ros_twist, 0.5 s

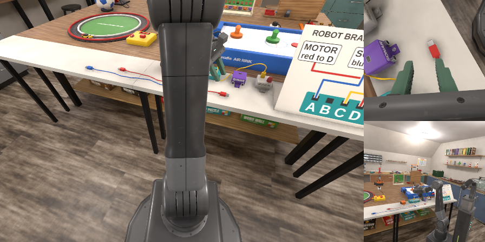R 497 -129 84, -14 -49 -86, -75 61 -23, 33. Base. Camera -90 3 457, 66 3 -75, 4 -100 0

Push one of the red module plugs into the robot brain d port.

twist: {linear: {x: -0.045, y: -0.038, z: -0.032}, angular: {x: -0.30, y: 0.60, z: 0.46}}
gripper: {position: 0.033}
cmd_vel: {linear: {x: 0.000, y: 0.000}, angular: {z: 0.000}}
